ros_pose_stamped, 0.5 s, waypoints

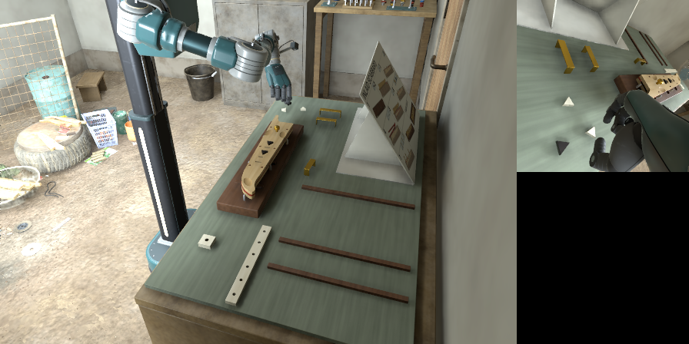R 407 128 47, 0 0 -100, 66 -75 0, 13, tips 17 27 107, 18 67 107, 6 44 74, -10 40 66, -21 39 59. Base. Camera 810 -1137 700, -31 75 -59, 94 35 -4
pose: {position: {x: 0.4072, y: 0.1285, z: 0.0468}, orientation: {x: -0.935, y: -0.354, z: 0.002, w: 0.001}}
gripper: {position: 0.0135}
thumb: {thumb_x: 0.0171, thumb_y: 0.0268, thumb_z: 0.1066}
index: {index_x: 0.0176, index_y: 0.0667, index_z: 0.1075}
middle: {middle_x: 0.0058, middle_y: 0.0438, middle_z: 0.0742}
ring: {ring_x: -0.0096, ring_y: 0.0400, ring_z: 0.0656}
little: {little_x: -0.0210, little_y: 0.0387, little_z: 0.0594}
base: {forward: 0.0000, left: 0.0000, turn_left: 0.000}

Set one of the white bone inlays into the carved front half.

pose: {position: {x: 0.4141, y: 0.1230, z: 0.0124}, orientation: {x: -0.934, y: -0.358, z: 0.003, w: 0.002}}
gripper: {position: 0.0136}
thumb: {thumb_x: 0.0170, thumb_y: 0.0266, thumb_z: 0.1066}
index: {index_x: 0.0175, index_y: 0.0667, index_z: 0.1074}
middle: {middle_x: 0.0057, middle_y: 0.0438, middle_z: 0.0743}
little: {little_x: -0.0207, little_y: 0.0388, little_z: 0.0596}
base: {forward: 0.0000, left: -0.0002, turn_left: 0.000}
